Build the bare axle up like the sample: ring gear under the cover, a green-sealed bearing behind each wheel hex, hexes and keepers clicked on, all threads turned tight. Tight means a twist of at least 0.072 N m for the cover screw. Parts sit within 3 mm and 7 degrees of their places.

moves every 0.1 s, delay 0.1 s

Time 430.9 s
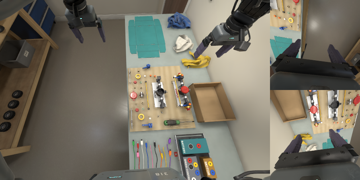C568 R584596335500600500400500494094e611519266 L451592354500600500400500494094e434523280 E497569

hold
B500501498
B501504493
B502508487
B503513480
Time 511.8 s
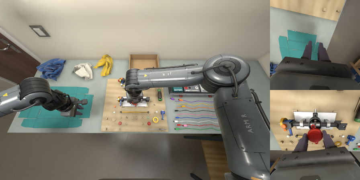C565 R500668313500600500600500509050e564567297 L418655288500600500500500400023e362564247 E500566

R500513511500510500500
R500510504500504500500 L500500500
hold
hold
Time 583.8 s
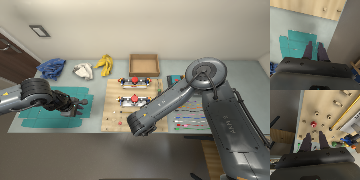C565 R528678275529594518447500585028e554569296 L418655289500600501500501400021e364557249 E500566

R500526499e484506499
R500526500
R500520500
R500511500
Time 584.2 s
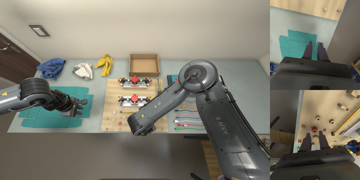C565 R528687275529594518447500585028e550573296 L418655289500600501500501400021e364557248 E500566

hold
hold
R500500500500500500472
R500500500
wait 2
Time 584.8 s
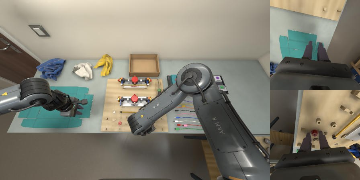C565 R528689275529594518447500585028e550574296 L418655289500600501500501400021e364557248 E500566

hold
hold
R500499500
R500492501
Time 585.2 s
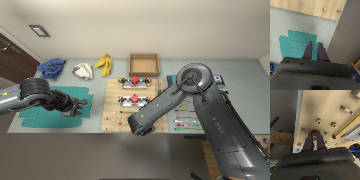C565 R528689275529594518447500585016e550573296 L418655289500600501500501400021e364557248 E500566

R501485502498501502500
R504486507494504509500
R507490513490507517500
R510493518488509523500
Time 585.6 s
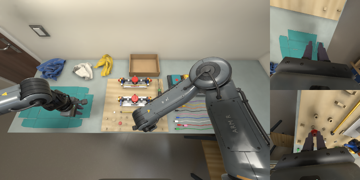C565 R530683278517598508452501588016e568567297 L418655289500600501500501400021e364557248 E500566

R510496521488510526500
R509498523488510527500
R508498524489510528500e582519459
R509499524491510528500e572531453
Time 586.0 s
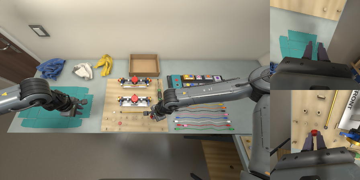C565 R533681288477597491466501594016e608569284 L418654289500600501500501400021e364557248 E500566

R511500524492511528500e555529455
R511500527493511528500
R510499527494510528500
R509498528495510529500
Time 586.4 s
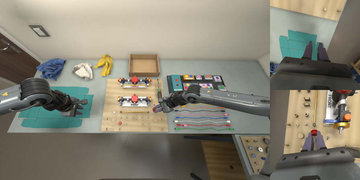C565 R538681300437577488481500598016e626580268 L418655289500600501500501400021e364557248 E500566

R508499528496511528500
R506499529497511528500
R503498527499510526500
R496498519500507519500
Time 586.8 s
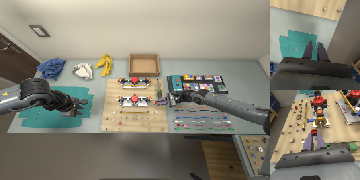C565 R541681312410544497497500600016e627593262 L418655289500600501500501400021e364557248 E500566

R489499511500504511500
R490500506500502505500
hold
hold
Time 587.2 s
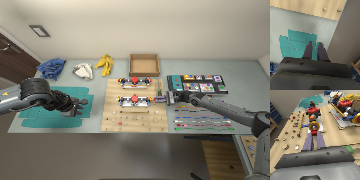C565 R538680315406534500500500600016e625598261 L418655289500600501500501400021e364557248 E500566

hold
hold
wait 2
R497499500500500499500
R493499500500499498500
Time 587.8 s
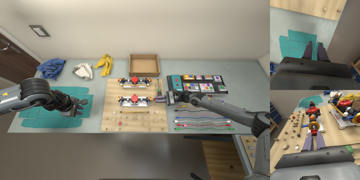C565 R537680315406535501501500600016e625598261 L418655289500600501500501400021e364557248 E500566

R491499500
R491500500
R491500499
R492500499
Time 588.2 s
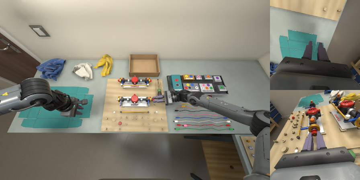C565 R533680315407536500500500600016e624598263 L418655289500600501500501400021e364557248 E500566

R495500500
hold
hold
L514499496500498503507
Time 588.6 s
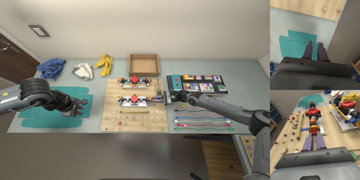C565 R533680315407536500500500600016e624598263 L418655289500600501500501400021e364557248 E500566

L530500492500496506500
L541505490499495507500
L546511488499494508500
L548515487499493508500
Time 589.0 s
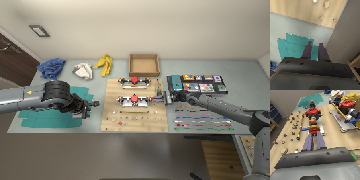C565 R533680315407536500500500600016e624598263 L435658284489599499507500400028e380553270 E500566

L547518487499493508500
L546520487499494508500e573513546
L546522487499494508500e581511537
L544525488499493508500e582511527
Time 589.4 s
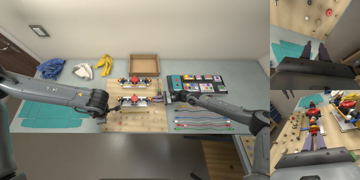C565 R533680315407536500500500600016e624598263 L456666278477597496517500401028e413557291 E500566

L541526489499494508500
L533524490498495507500
L523520492499496505500e541516504
L511511496e523505501
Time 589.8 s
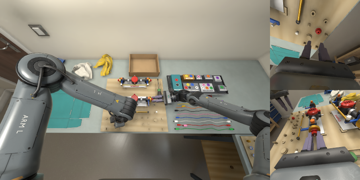C565 R533679315407536500500500600016e624598263 L470675274468594492525500403028e435564296 E500566

Le506500500
hold
hold
L499500500
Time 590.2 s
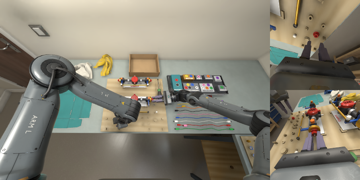C565 R533679315407536500500500600016e624598263 L472677274467594492526501403028e441566296 E500566

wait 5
L498500500
hold
hold
hold
L499501500499497500495
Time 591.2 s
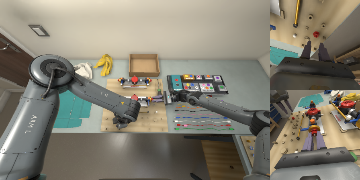C565 R533679315407536500500500600016e624598263 L472678274467594492526501403028e441566296 E500566

L499503500499495500500
L499504500500495500500
L499505500500495500500
L499504499500495500500
